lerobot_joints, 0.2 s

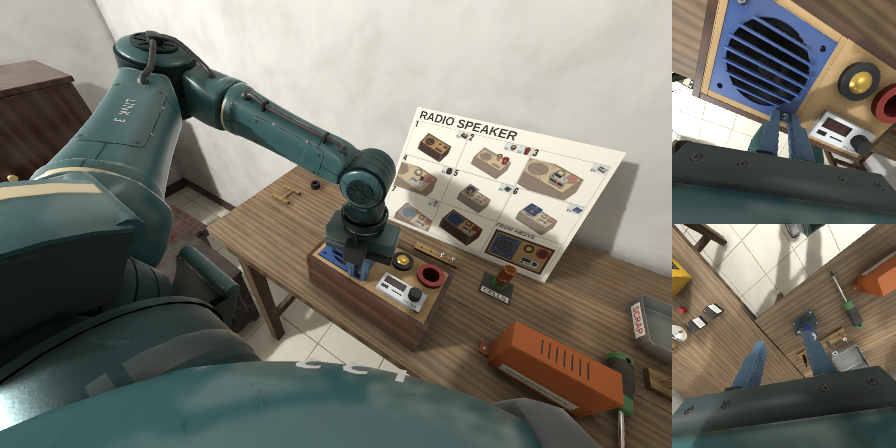R joints 118 90 -97 114 -81 108 -133, 334 -435 1063, 1 0 -100, 36 93 1, 49. L joints 106 51 -117 129 89 -72 -90, 341 184 916, 0 -1 -100, 24 -97 1, 13. Torso joints 389. Base. Head 37 45. Camera 94 49 1319, 56 43 -71, 61 -80 0
{"right_j1.pos": 118.1, "right_j2.pos": 90.0, "right_j3.pos": -97.4, "right_j4.pos": 113.9, "right_j5.pos": -81.3, "right_j6.pos": 108.4, "right_j7.pos": -133.3, "right_grip.pos": 44, "left_j1.pos": 106.3, "left_j2.pos": 50.8, "left_j3.pos": -117.1, "left_j4.pos": 129.3, "left_j5.pos": 89.2, "left_j6.pos": -72.1, "left_j7.pos": -89.8, "left_grip.pos": 11, "t1.pos": 389.1, "forward.pos": 0.0, "left.pos": 0.0, "turn_left.pos": 0.0, "pan.pos": 37.3, "tilt.pos": 45.0}

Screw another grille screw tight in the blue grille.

{"right_j1.pos": 118.1, "right_j2.pos": 90.0, "right_j3.pos": -97.4, "right_j4.pos": 113.9, "right_j5.pos": -81.3, "right_j6.pos": 108.4, "right_j7.pos": -133.3, "right_grip.pos": 44, "left_j1.pos": 105.6, "left_j2.pos": 50.6, "left_j3.pos": -116.4, "left_j4.pos": 129.2, "left_j5.pos": 88.7, "left_j6.pos": -72.4, "left_j7.pos": -59.8, "left_grip.pos": 21, "t1.pos": 389.6, "forward.pos": -0.1, "left.pos": -0.1, "turn_left.pos": 0.0, "pan.pos": 37.2, "tilt.pos": 45.0}
